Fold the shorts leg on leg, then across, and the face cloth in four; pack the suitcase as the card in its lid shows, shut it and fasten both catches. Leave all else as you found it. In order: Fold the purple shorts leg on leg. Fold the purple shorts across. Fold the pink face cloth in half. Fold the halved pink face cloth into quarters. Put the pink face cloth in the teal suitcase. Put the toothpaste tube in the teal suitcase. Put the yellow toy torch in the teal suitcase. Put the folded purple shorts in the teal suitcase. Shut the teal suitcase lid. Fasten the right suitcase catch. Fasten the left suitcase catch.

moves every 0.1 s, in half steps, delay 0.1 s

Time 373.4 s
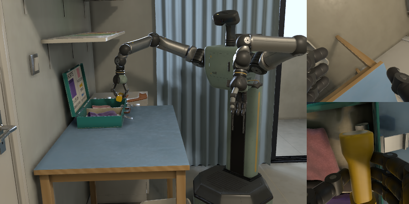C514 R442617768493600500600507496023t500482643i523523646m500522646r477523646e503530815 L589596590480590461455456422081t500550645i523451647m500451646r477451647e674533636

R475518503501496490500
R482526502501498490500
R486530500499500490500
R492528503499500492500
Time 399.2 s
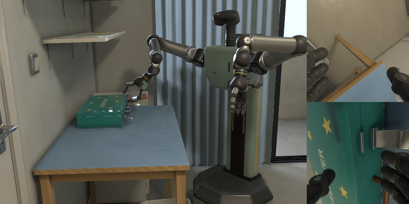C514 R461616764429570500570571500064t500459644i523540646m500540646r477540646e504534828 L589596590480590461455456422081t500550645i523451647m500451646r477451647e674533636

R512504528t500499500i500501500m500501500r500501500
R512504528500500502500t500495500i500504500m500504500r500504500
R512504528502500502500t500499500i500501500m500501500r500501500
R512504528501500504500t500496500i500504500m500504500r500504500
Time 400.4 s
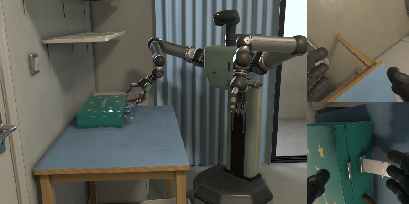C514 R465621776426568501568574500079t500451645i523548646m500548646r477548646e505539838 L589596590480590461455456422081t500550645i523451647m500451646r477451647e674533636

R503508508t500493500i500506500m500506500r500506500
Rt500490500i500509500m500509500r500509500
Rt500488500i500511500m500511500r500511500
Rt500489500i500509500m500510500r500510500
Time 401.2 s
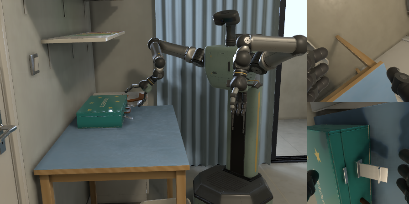C514 R466623777426567501567574500111t500435645i523564647m500564647r477564647e505540839 L589596590480590461455456422081t500550645i523451647m500451646r477451647e674532636

R498502498
R495506491
R494508487
R494508487
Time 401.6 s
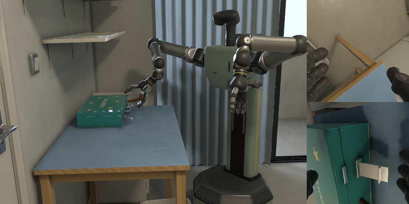C514 R465624776426567501567574500112t500434645i523564647m500564647r477564647e505540837 L589596590480590461455456422081t500550645i523451647m500451646r477451647e674532636

R495508489
R495508489
R491506491
R485504492
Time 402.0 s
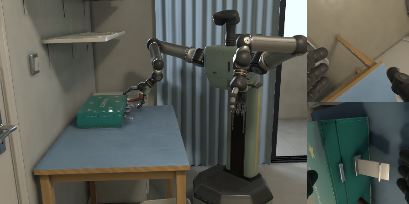C514 R463626773426567501567574500112t500434645i523564647m500564647r477564647e503540834 L589596590480590461455456422081t500550645i523451647m500451646r477451647e674532636

R482502496
R482500496
R482498496
R482498496
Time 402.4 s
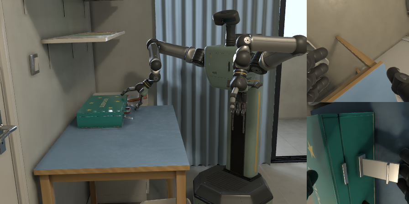C514 R459626772426567501567574500113t500434645i523564647m500564646r477564647e503541834 L589596590480590461455456422081t500550645i523451647m500451646r477451647e674532636

R486500498
hold
Rm500496501
hold
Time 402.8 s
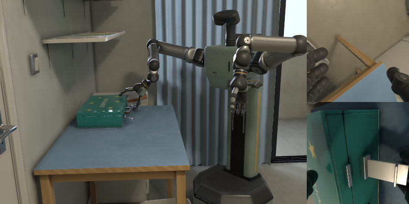C514 R457627771426567501567574500116t500434645i523564647m500568646r477564647e503541834 L589596590480590461455456422081t500550645i523451647m500451646r477451647e674532636

Rm500494502
R500492500
R500486500m500493502
R502480500
R504478501m500492502
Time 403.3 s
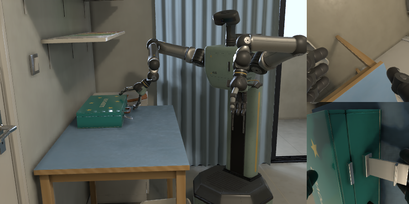C514 R457625771426567500567574500115t500434645i523564647m500567646r477564647e503541834 L589596590480590461455456422081t500550645i523451647m500451646r477451647e674532636

R504478503500500498500e506486503
R502476502499500496500m500495501
R500474502499500494500
R496474501501500492500
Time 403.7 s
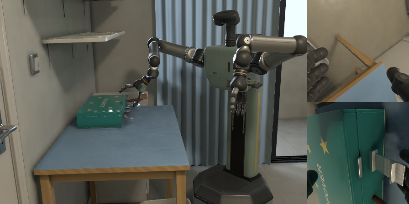C514 R457620771427569500569573500109t500434645i523564647m500561647r477564647e505539836 L589596590480590461455456422081t500550645i523451647m500451646r477451647e674533636

R492476501501500492500m500499500
R490476501499500494500m500501500
R488476500499500494500
R484478502501500492500m500501500
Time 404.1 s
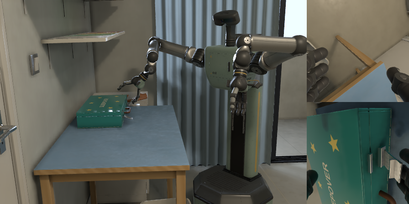C514 R455615771431573500573569500110t500434645i523564647m500562647r477564647e506538839 L589596590480590461455456422081t500550645i523451647m500451646r477451647e674533636

R482480502501500494500m500501500
R482484502499500494500
R484488502499500494500
R486490502501500496500m500499500
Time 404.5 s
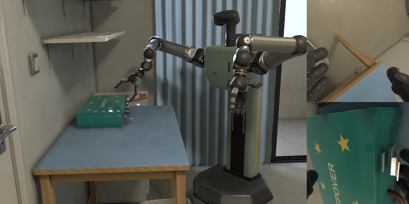C514 R451612771435576500576565500112t500434645i523564647m500564647r477564647e507537840 L589596590480590461455456422081t500550645i523451647m500451646r477451647e674533636

R488492500500500498500
R490496501500500498500
hold
hold
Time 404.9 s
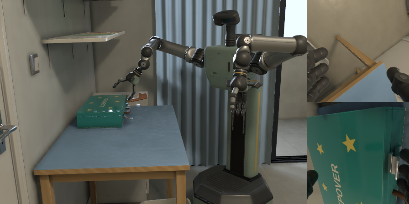C514 R448611771437578500578563500113t500434645i523564647m500565647r477564647e507537840 L589596590480590461455456422081t500550645i523451647m500451646r477451647e674533636

R502498500
R498498502
R496498501
Rm500498500
hold
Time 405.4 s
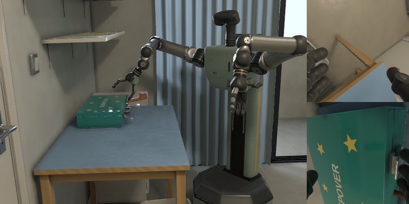C514 R448611771437578500578563500113t500434645i523564647m500565647r477564647e507537840 L589596590480590461455456422081t500550645i523451647m500451646r477451647e674533636

hold
R500498502
R498498502
R498498502
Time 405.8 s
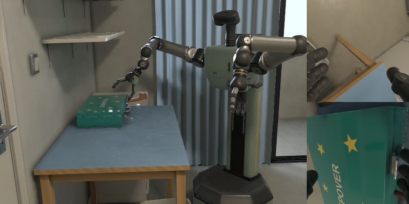C514 R448611771437577500577563500112t500434645i523564647m500564646r477564647e507537840 L589596590480590461455456422081t500550645i523451647m500451646r477451647e674533636

hold
hold
R498498502
R496498501
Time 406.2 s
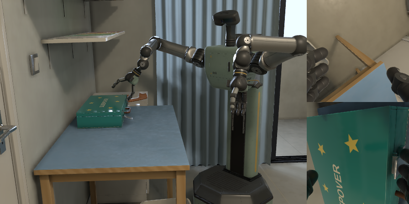C514 R447611771437578500578563500112t500434645i523564647m500564646r477564647e507537840 L589596590480590461455456422081t500550645i523451647m500451646r477451647e674533636

hold
hold
R498500502
R496500501m500496501
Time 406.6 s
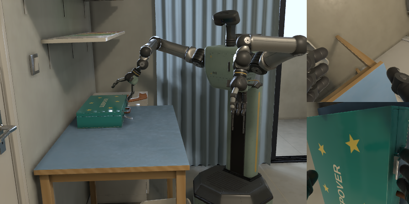C514 R447611771437578500578563500114t500434645i523564647m500566646r477564647e507537840 L589596590480590461455456422081t500550645i523451647m500451646r477451647e674533636

hold
Rm500495502
Rm500494502
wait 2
R496498501i500499500m500493502
R494498501
R494500501m500492502
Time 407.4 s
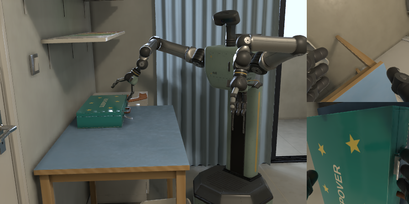C514 R446611771437578500578563500115t500434645i523565647m500566646r477564647e507537840 L589596590480590461455456422081t500550645i523451647m500451646r477451647e674533636

hold
Rm500493502
hold
hold
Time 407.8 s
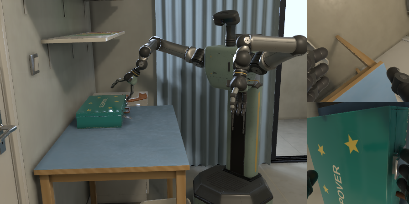C514 R446611771437578500578563500112t500434645i523564647m500564647r477564647e507537840 L589596590480590461455456422081t500550645i523451647m500451646r477451647e674533636

R510498501499500504500
R520500501499500506500
R526502501499500506500e501492496
R528502502499500506500m500501499
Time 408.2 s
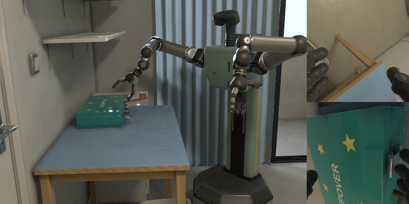C514 R448611771435576500576565500108t500434645i523564647m500559648r477564647e507537840 L589596590480590461455456422081t500550645i523451647m500451646r477451647e674533636

R528500502499500506500m500505499
R528502502499500506500
R528502502499500506500m500504499
R526500501501500504500
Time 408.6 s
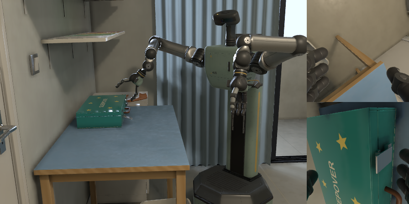C514 R454612771432573500573568500111t500434645i523564647m500563647r477564647e507536840 L589596590480590461455456422081t500550645i523451647m500451646r477451647e674532636

R516500502
R506500501500500502500
R502500502
hold
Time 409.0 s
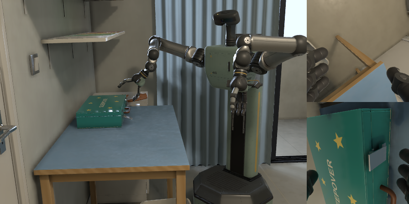C514 R456612771430572500572570500112t500434645i523564647m500564647r477564647e507536839 L589596590480590461455456422081t500550645i523451647m500451646r477451647e674532636

R502498502
hold
R503498494
R505500480
R506502467
R508500459500500502500
